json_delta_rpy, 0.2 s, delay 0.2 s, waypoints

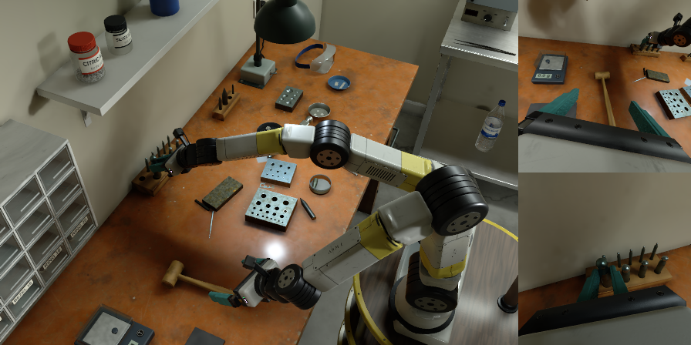R 972 25 91, 80 -5 -60, -6 -100 0, 24. L 533 357 187, 72 -19 -67, -26 -97 0, 110. Camera 173 978 1338, 29 -62 -73, -91 -42 0

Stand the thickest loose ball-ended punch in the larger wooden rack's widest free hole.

{"right": {"position": {"x": 4.5, "y": 2.0, "z": -4.5}, "rotation": {"roll": -0.1, "pitch": -0.7, "yaw": 0.4}, "grip": 0.00}, "left": {"position": {"x": 0.0, "y": -0.4, "z": 0.2}, "rotation": {"roll": -0.1, "pitch": -0.5, "yaw": -0.1}}}
